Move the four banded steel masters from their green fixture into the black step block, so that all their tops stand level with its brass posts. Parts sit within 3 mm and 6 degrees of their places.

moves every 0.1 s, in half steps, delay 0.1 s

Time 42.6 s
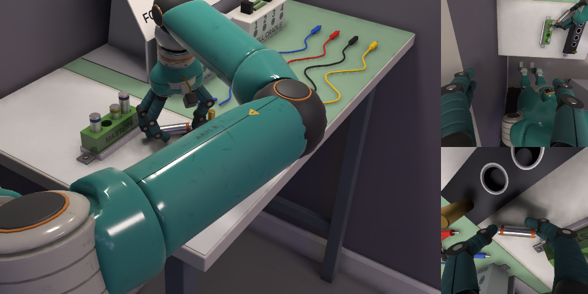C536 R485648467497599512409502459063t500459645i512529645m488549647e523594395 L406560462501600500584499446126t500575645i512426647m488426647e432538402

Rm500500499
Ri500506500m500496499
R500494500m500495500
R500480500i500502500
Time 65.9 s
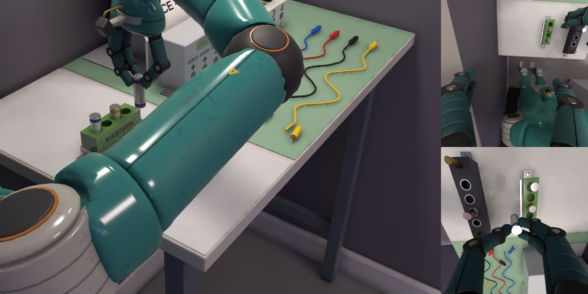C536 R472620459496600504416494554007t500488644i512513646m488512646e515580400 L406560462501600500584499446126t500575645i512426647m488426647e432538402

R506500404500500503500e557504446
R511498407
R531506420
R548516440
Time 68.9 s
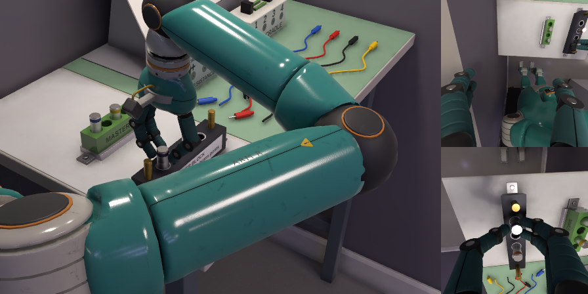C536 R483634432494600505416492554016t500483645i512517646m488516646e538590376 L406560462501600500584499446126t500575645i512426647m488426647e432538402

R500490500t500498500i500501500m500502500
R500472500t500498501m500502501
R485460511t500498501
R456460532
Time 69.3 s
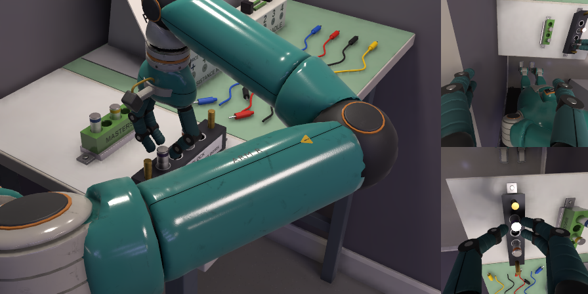C536 R483630432494600505416492554020t500481645i512519646m488519646e538589376 L406560462501600500584499446126t500575645i512426647m488426647e432538402

R432470552497500500500i500501500
R419486562498500497500
R412498567498500497500e423484581
R412504567e420484571
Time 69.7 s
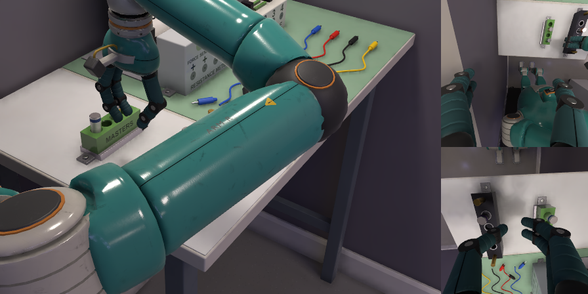C536 R465625445495600503416494554022t500480645i512519646m488519647e522584395 L406560462501600500584499446126t500575645i512426647m488426647e432538402

R424516556e428498558
R448534538502500499500
R474546522
R492536509
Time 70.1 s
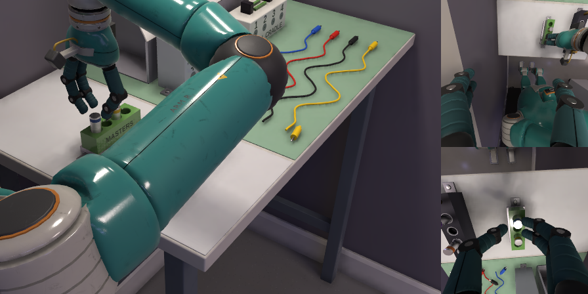C536 R453631455496600503416495555022t500480645i512519646m488519647e510586404 L406560462501600500584499446126t500575645i512426647m488426647e432538402

R498524501
hold
hold
hold
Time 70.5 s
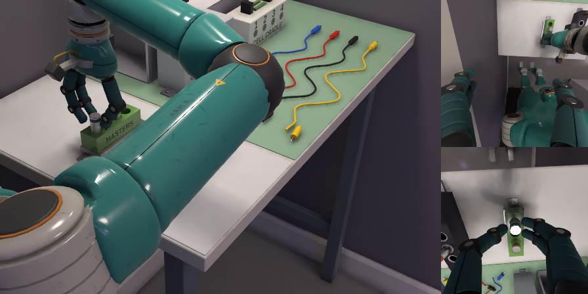C536 R453634455496600503416495554022t500480645i512519646m488519647e511588404 L406560462501600500584499446126t500575645i512426647m488426647e432538402

Rt500505500i500496500m500495500
hold
Rt500505500m500494500
Rt500505500i500496500m500495500
Ri500496501
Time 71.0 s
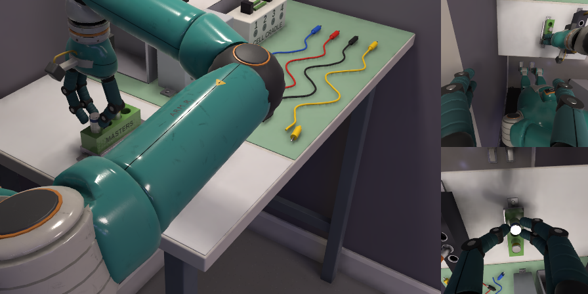C536 R453634455496600503416495554014t500484646i512516646m488515647e511588404 L406560462501600500584499446126t500575645i512426647m488426647e432538402

Rt500499500
Rt500504498i500499499m500497498
Rt500510496i500495497m500493497
R500496500t500515494i500492496m500490496
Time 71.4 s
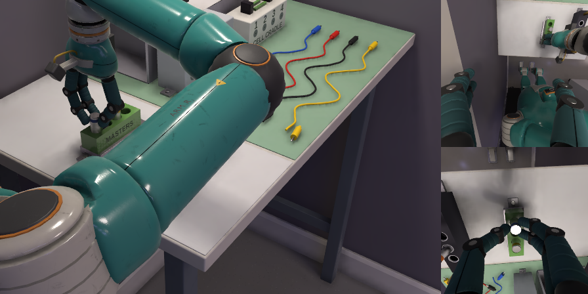C536 R453634455496600503416495554011t500485646i512514647m488512647e511588404 L406560462501600500584499446126t500575645i512426647m488426647e432538402

R500484500t500515494i500490496m500490496
R500470500m500490496
R500458500t500514494i500488496m500489496
R510450493
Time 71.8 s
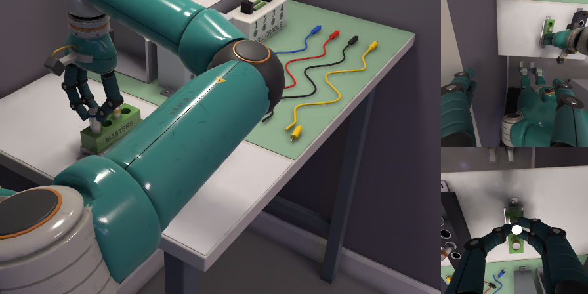C536 R453630455496600503416495554007t500488645i512514646m488511646e510585404 L406560462501600500584499446126t500575645i512426647m488426647e432538402

R527452480t500513494
R552466477
R577486483t500512495i500490496m500491497
R590498501t500511495
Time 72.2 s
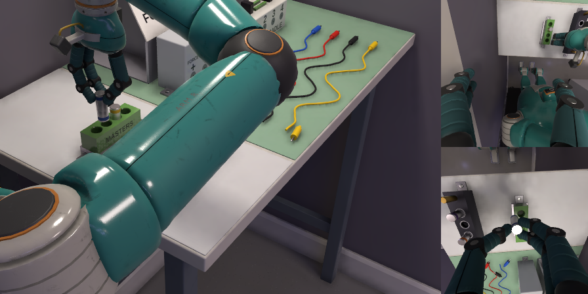C536 R459622451496600504416495554007t500488645i512514647m488511646e515581401 L406560462501600500584499446126t500575645i512426647m488426647e432538402

R589500524i500491496m500492497
R588500532501500502500t500510496e525498477
R591498525m500493497
R588504505
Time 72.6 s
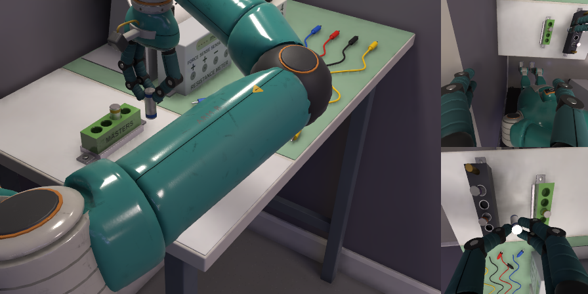C536 R479622455495600504416494554007t500488645i512514646m488511647e523582394 L406560462501600500584499446126t500575645i512426647m488426647e432538402

R575514480i500492497
R552522472t500510496
R527526483
R508522494
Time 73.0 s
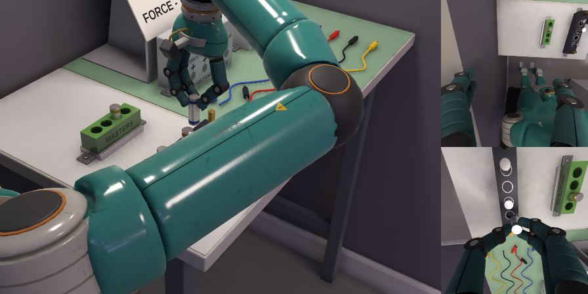C536 R495625452494600504416493554007t500488645i512514646m488511646e531585385 L406560462501600500584499446126t500575645i512426647m488426647e432538402

hold
R500502500
hold
hold
R500504500
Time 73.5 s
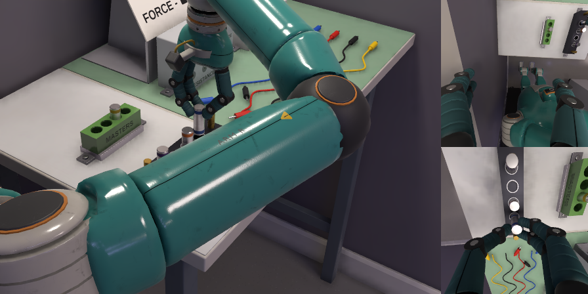C536 R496627452495600504416493554007t500488645i512514646m488511646e532586385 L406560462501600500584499446126t500575645i512426647m488426647e432538402

R501510502501500502500
R501514502
R500516500
R499518498
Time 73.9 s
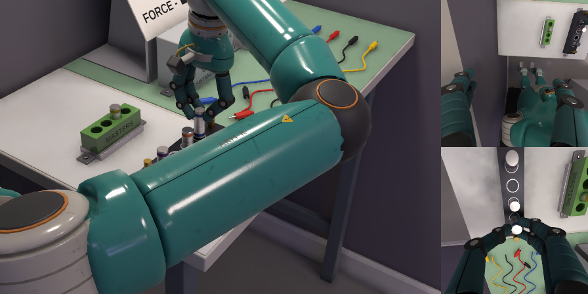C536 R496629452494600505416493554007t500488645i512514646m488511646e532587384 L406560462501600500584499446126t500575645i512426647m488426647e432538402

R500520500
R500516500
R500512500
R500506500
